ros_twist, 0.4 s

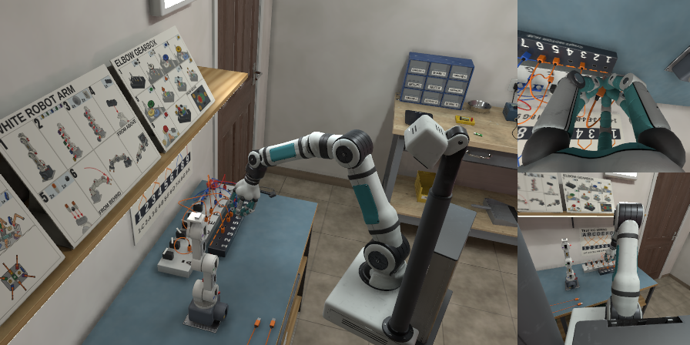R 653 -21 206, 21 18 -96, 34 91 24, 13, tips 0 -14 145, 11 -4 144, 7 10 144, -6 16 146, -14 -9 146. Base. Camera -153 1164 1289, 44 -72 -53, -84 -55 5

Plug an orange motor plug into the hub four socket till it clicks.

twist: {linear: {x: 0.115, y: -0.067, z: -0.006}, angular: {x: -0.12, y: -0.57, z: 0.44}}
gripper: {position: 0.000}
thumb: {thumb_x: 0.000, thumb_y: 0.004, thumb_z: -0.002}
index: {index_x: -0.006, index_y: 0.002, index_z: -0.002}
middle: {middle_x: -0.004, middle_y: -0.007, middle_z: -0.002}
ring: {ring_x: 0.004, ring_y: -0.004, ring_z: -0.004}
little: {little_x: 0.007, little_y: 0.001, little_z: -0.002}
cmd_vel: {linear: {x: 0.000, y: 0.000}, angular: {z: 0.000}}
